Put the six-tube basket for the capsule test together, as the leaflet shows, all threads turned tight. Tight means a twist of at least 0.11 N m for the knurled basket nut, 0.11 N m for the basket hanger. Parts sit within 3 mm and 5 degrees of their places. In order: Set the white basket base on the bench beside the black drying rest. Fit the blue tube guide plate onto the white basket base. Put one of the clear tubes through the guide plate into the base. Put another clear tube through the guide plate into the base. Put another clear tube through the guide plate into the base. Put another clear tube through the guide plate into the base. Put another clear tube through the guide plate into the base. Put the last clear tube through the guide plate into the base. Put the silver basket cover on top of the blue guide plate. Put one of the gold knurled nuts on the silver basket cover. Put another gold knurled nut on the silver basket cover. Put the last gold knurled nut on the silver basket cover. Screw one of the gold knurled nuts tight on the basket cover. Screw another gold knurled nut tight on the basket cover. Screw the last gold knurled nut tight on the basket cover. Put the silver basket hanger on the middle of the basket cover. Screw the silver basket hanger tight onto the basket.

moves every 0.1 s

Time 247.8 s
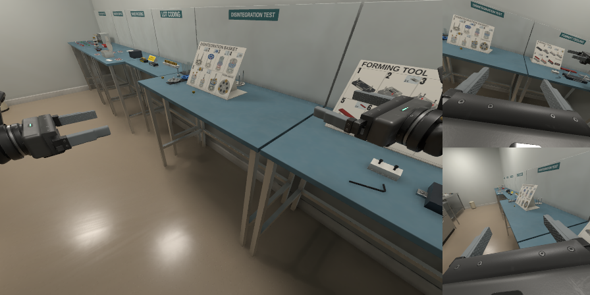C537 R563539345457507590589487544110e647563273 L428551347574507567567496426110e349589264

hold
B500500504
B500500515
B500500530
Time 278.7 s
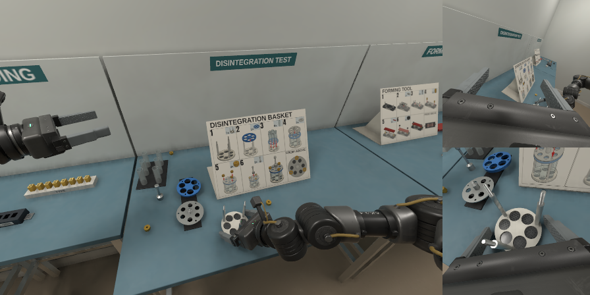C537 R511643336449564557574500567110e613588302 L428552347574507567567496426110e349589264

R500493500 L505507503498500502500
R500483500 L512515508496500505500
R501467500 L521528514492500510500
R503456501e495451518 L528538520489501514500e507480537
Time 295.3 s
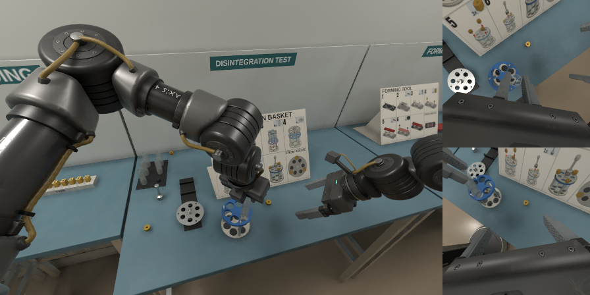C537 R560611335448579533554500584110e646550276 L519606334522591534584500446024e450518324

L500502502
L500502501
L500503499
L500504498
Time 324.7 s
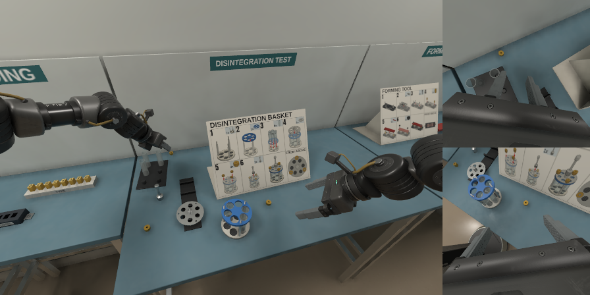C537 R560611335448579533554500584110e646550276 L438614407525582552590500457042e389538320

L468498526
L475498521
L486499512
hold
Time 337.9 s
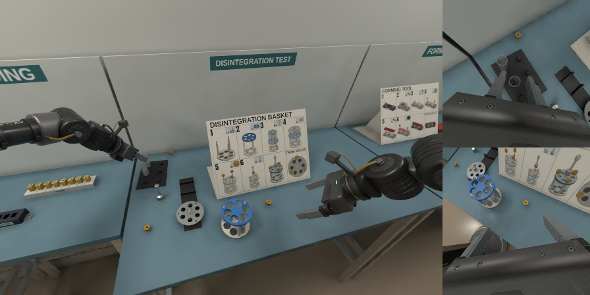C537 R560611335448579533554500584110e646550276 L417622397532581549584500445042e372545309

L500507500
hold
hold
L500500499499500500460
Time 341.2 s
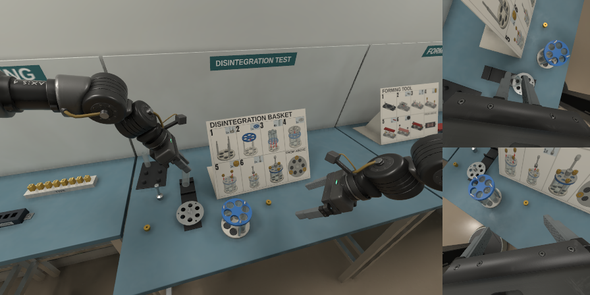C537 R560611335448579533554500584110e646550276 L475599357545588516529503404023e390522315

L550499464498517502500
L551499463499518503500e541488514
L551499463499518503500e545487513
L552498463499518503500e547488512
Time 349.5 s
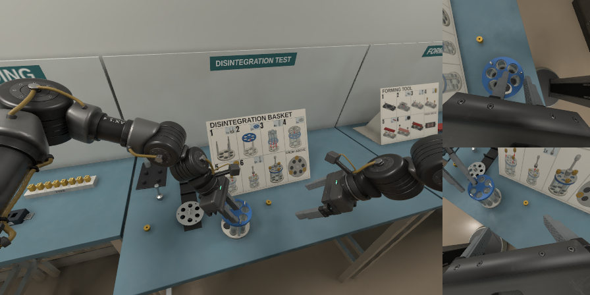C537 R560611335448579533554500584110e646550275 L510619329556582490482500402033e414538329

L467488528500488500500
L456493538500484500500
L453497541499483500500e464498486
L452498542499483501500e466497485
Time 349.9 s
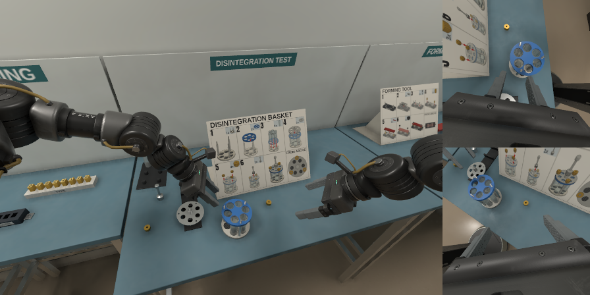C537 R560611335448579533554500584110e646550275 L494616343557582502503500400042e401536325

L453498542500484501500e469498485
L454498541500484501500
L453499541500483501500
L451499542500482501500
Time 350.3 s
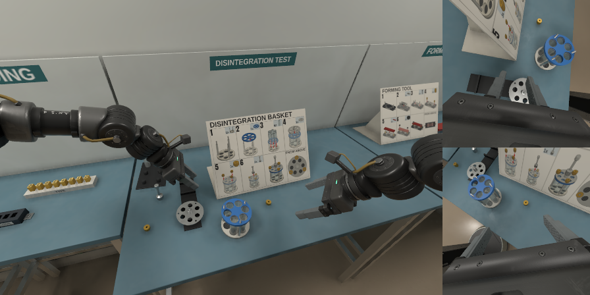C537 R560611335448579533554500584110e646549276 L475615360554583514525499403042e389536319

L451499542500483501500
L452498542500483501500
L452498541500483501500e488499492
L453498541500483501500
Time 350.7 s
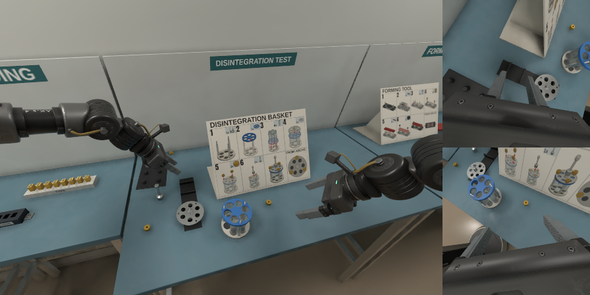C537 R560611335448579533554500584110e646550276 L456615376549584525547499412042e382537315

L452498541500483501500
L451499541500483501500
L451498541500483501500
L451498541500483501500
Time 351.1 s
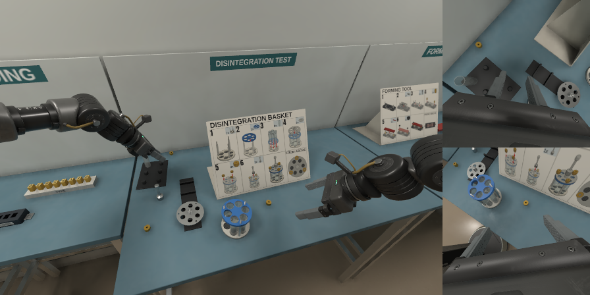C537 R560611335448579533554500584110e646550276 L437614392541584535565499424042e380538314

L453498540500483501500
L455499538500484501500
L459499534500486501500
L466499529500488501500
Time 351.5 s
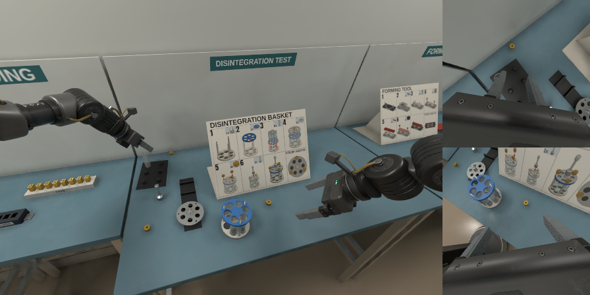C537 R560611335448579533554500584110e646550276 L420614406533585542579499439042e383540316

L472499523500490501500
L484499513500494501500
L493499505
hold
hold
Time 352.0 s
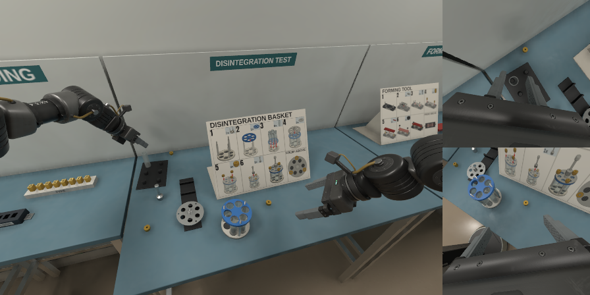C537 R560611335448579533554500584110e646550276 L414614411529585544584500445042e386541319

hold
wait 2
L501500501
hold
hold
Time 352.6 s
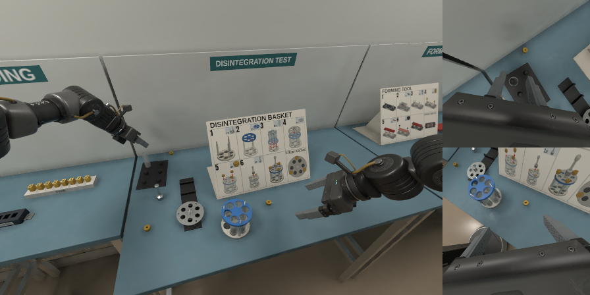C537 R560611335448579533554500584110e646550276 L415614412529585544584500445042e386541319

hold
L500505499
L500511499
L499521499
L498527499
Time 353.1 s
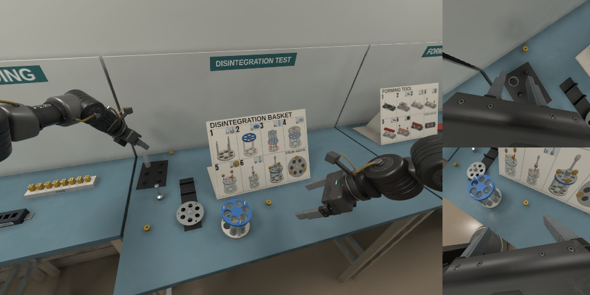C537 R560611335448579533554500584110e646550276 L415617411529585544584500445042e386543319

L498525499
L500516500
L500506500
hold
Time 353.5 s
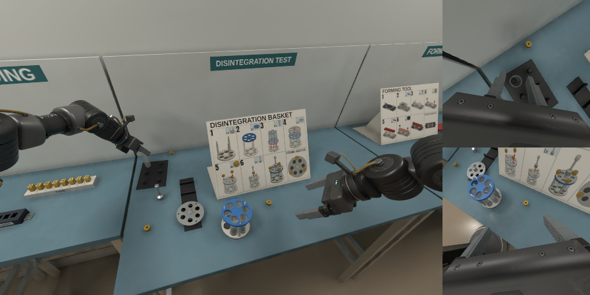C537 R560611335448579533554500584110e646550275 L414625411529585544584500445042e386548320

L500500499
L500500500500500500460
L500500500500500500460
L500500500500500500461
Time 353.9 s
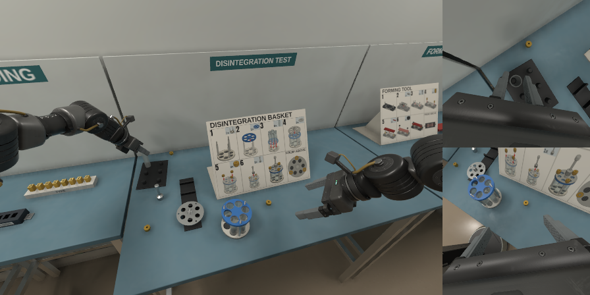C537 R560611335448579533554500584110e646550276 L414625411529585544584500445024e386548320

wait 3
L500501500
hold
hold
L500492500
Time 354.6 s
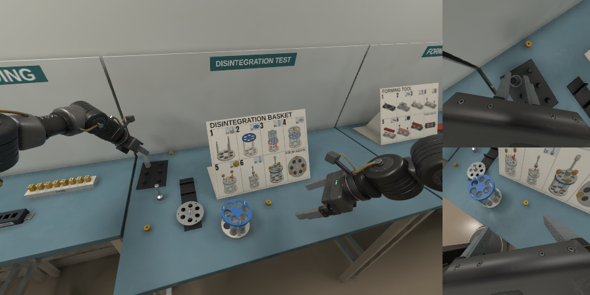C537 R560611335448579533554500584110e646550276 L414625411529585544584500445023e386548320

L500481500
L500463500
L502451498
L508443493500503500500e500463492
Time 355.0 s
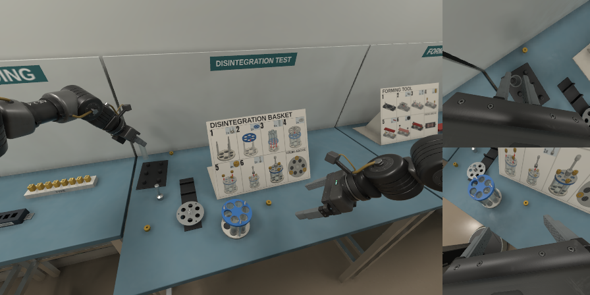C537 R560611335448579533554500584110e646550276 L415610411529585544584500445023e386541318

L516446487499506501500
L529458477499511502500
L540472469499515502500
L546486463499518502500
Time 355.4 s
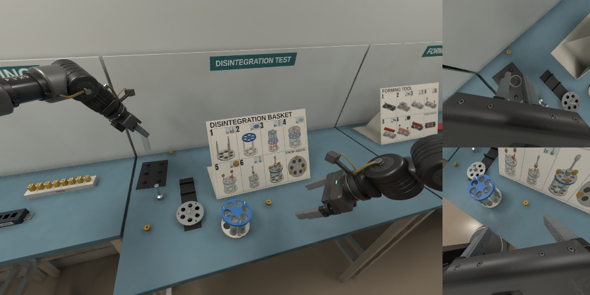C537 R560611335448579533554500584110e646550276 L424596403532586540576502435023e385528315

L548495461498519503500
L549500459498520503500
L550501460498520503500
L550501460499519502500
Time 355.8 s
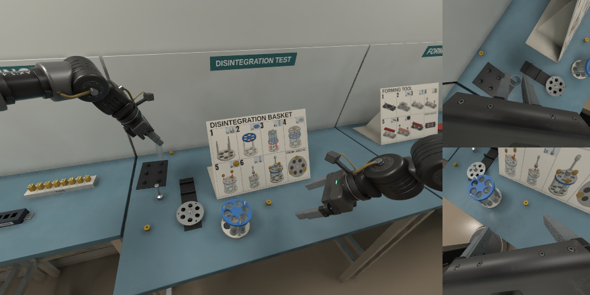C537 R560611335448579533554500584110e646550276 L443595388538588529557503418023e386524313

L550501460499519503500e512489503
L549500460499519503500e516488505
L548500460498519503500e519488506
L549500459498520502500
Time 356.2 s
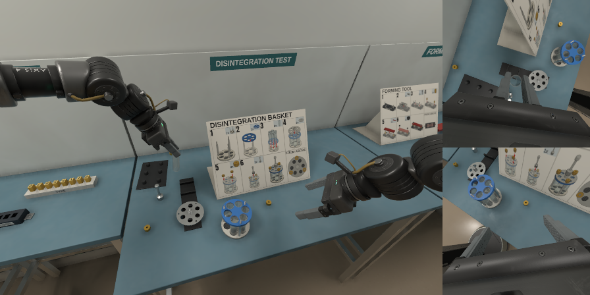C537 R560611335448579533554500584110e646550276 L465595370540590517531504405023e391520315

L548501460498519502500
L548500460499519503500
L548500460499519503500
L547500460499519503500
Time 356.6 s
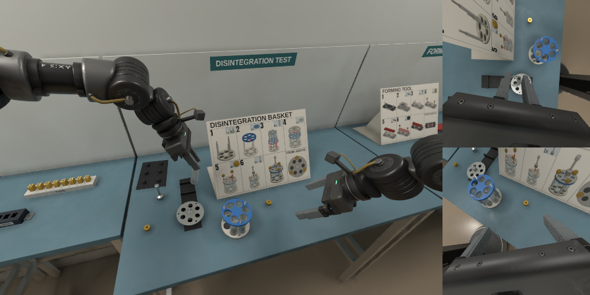C537 R560611335448579533554500584110e646550276 L483595355539592505505503400023e402517318

L547500460498519502500e538490508
L547500460498519503500
L547502460498519503500
L543509464499517502500
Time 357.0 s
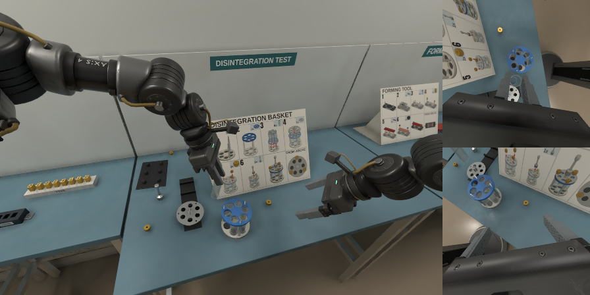C537 R560611335448579533554500584110e646550276 L499595341536593495483501402023e418513321

L536518469499515502500
L523523480500510501500
L509522492
L501514499
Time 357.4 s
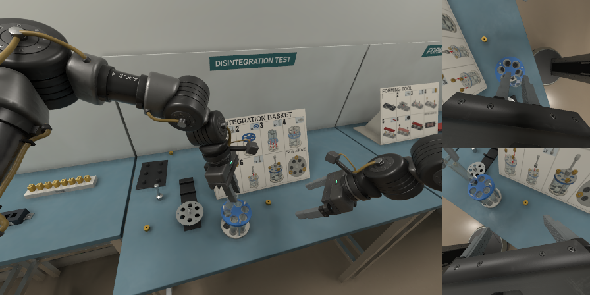C537 R560611335448579533554500584110e645550276 L509603332533594489468500405023e428516325

hold
hold
hold
L500500500
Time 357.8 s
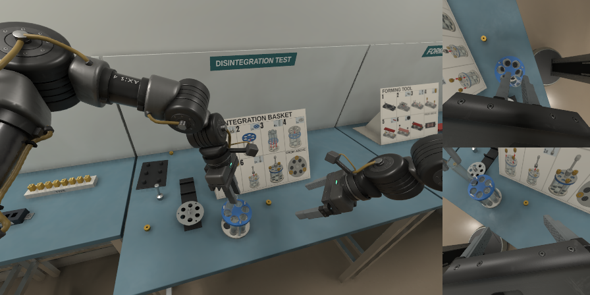C537 R560611335448579533554500584110e646550276 L510604332533594489469500405023e429517325

L499501500
L499504500
L499505499
L501504499
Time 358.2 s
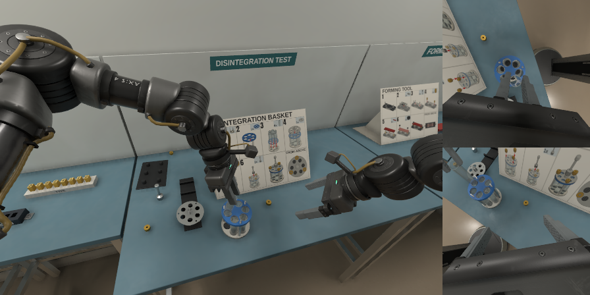C537 R560611335448579533554500584110e646550276 L509606332533594489469500405023e429518325

L502502499
L502502500
L500503500
L499504500
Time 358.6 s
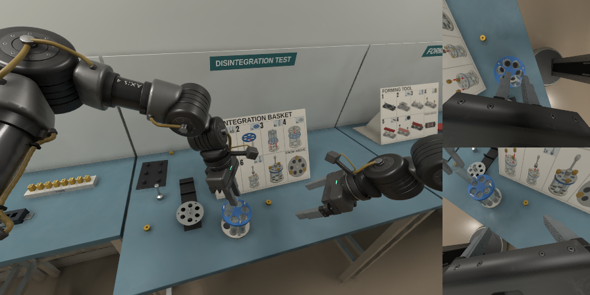C537 R560611335448579533554500584110e646550276 L510607332533594489469500405023e429519326

L498504500
hold
hold
hold
L497501501498500496500
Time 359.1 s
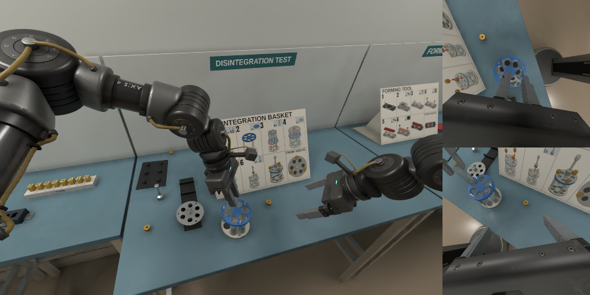C537 R560611335448579533554500584110e646550276 L510608332533594489469500405023e429519326

L494504502497500491500
L491510503496500488500
L491515503497500488500
L494520502497500490500
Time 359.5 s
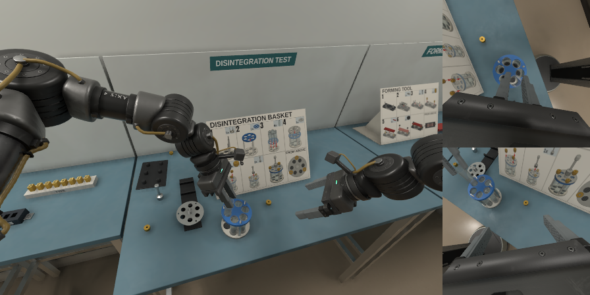C537 R560611335448579533554500584110e646550276 L507611333545588485469500405023e419527328

L497523501498500494500
L499522500499500497500
L500518500e500512503
L500512500e502506502
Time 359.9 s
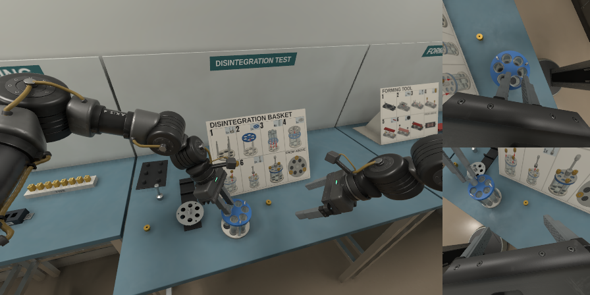C537 R560611335448579533554500584110e645550276 L506619333550585484469501405023e415536329

L500508500501500500500e502502501
hold
hold
hold
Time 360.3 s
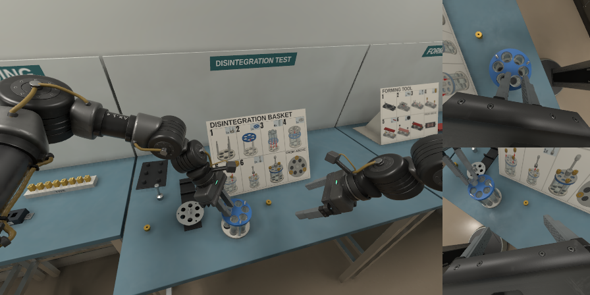C537 R560611335448579533554500584110e646550276 L506621333550585485469501405023e415536329

hold
L500501499
L500503499
L500504499
L499504500500500500510
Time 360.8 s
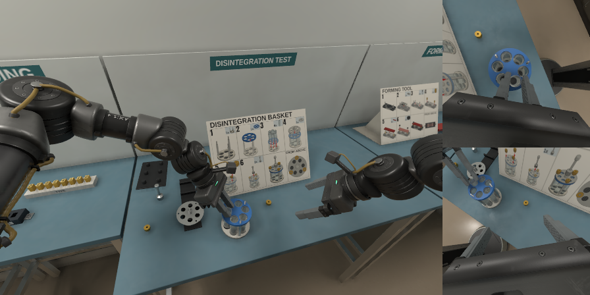C537 R560611335448579533554500584110e646550276 L506622333550585485469501405023e416537330

L499502500500500500509
hold
hold
hold
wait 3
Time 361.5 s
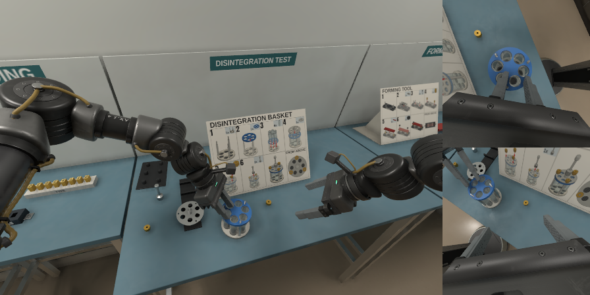C537 R560611335448579533554500584110e646550276 L506623333550585485469501405032e415537330

L500493500
L499484501500498500508
L492474503500492500500
L483470506500485500500
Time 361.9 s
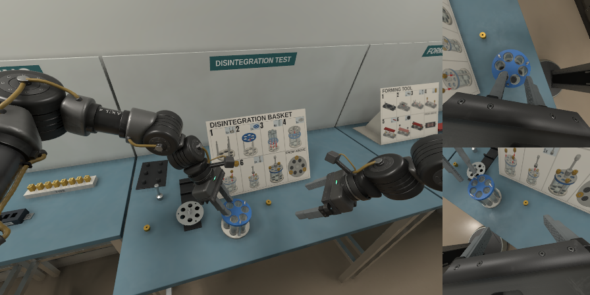C537 R560611335448579533554500584110e645550275 L504616334551585488475501403041e413534328

L476477509500478500500
L472487511499474499500
L470496512499472499500
L469499513499472500500e472497488
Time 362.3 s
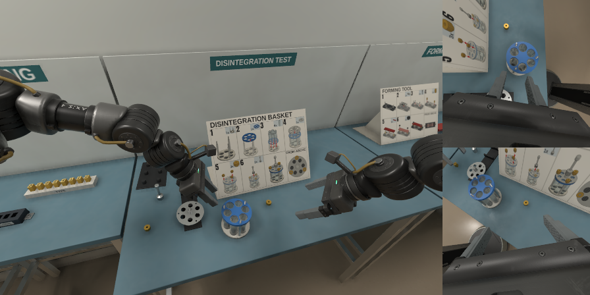C537 R560611335448579533554500584110e646550276 L495611338553585503505501400040e401531324

L469501512500472500500e478494488
L469502512500472500500e480496489
L469506511500472500500
L469512511500472500500
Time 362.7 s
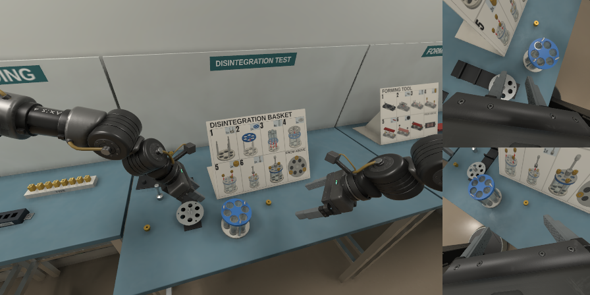C537 R560611335448579533554500584110e646550276 L481613343547584525546500411040e392530319

L472524510500475500500
L477533509500479500500
L485534505499487501500
L493525502
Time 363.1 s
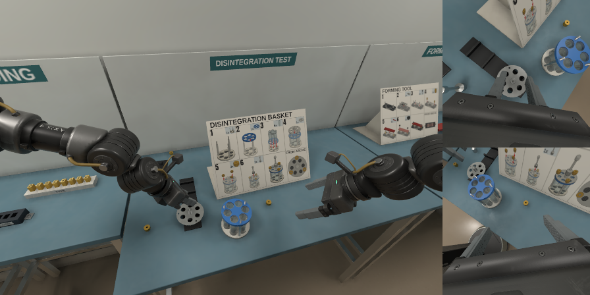C537 R560611335448579533554500584110e646550275 L473624346540585535566500425040e389537320

L498513500500499500500
hold
hold
hold
hold
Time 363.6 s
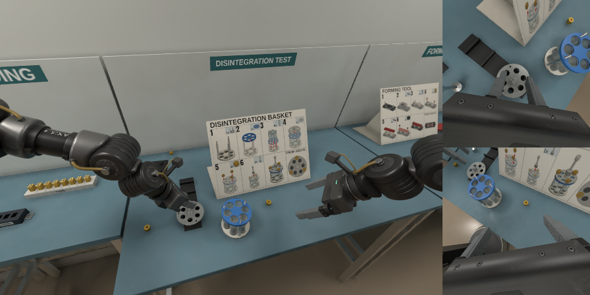C537 R560611335448579533554500584110e646550276 L473626346540585535567500425040e389540320

L500506500
L500513500
L500524499e505515505
L501529499e504520505
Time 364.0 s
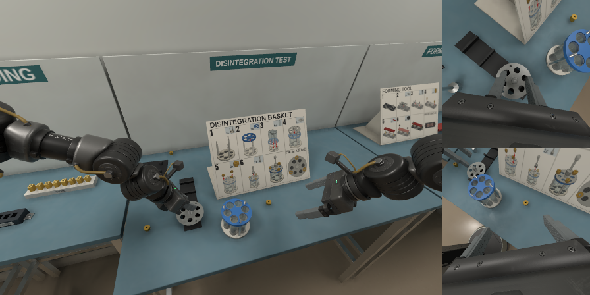C537 R560611335448579533554500584110e646550276 L473631346540585535567500425040e390543321

L500526500
L500518500
L500508500
hold
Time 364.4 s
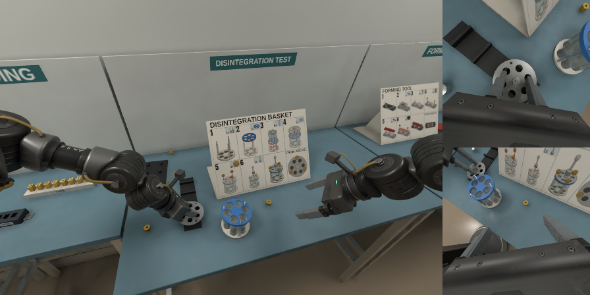C537 R560611335448579533554500584110e646550275 L473639346540585535567500425040e390549322

L500500499
L500500500500500500460
hold
hold
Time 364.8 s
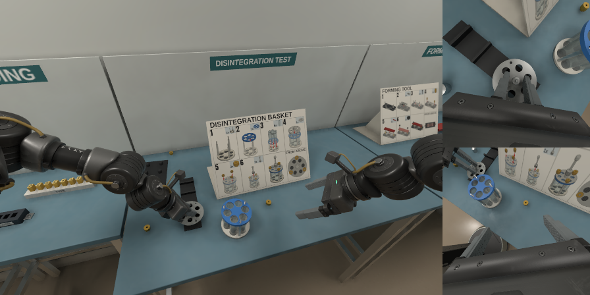C537 R560611335448579533554500584110e646550276 L473639346540585535567500425021e390549322

hold
hold
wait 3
L500492499
L500483499
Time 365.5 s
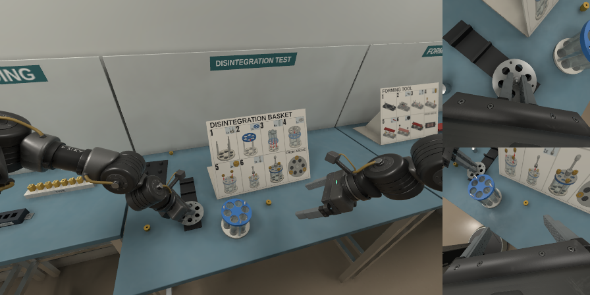C537 R560611335448579533554500584110e646550276 L473638346540585535566500425015e390549322

L502467500
L505456499500501500500
L515451496500504501500e510459498
L527455493500508501500e520462502
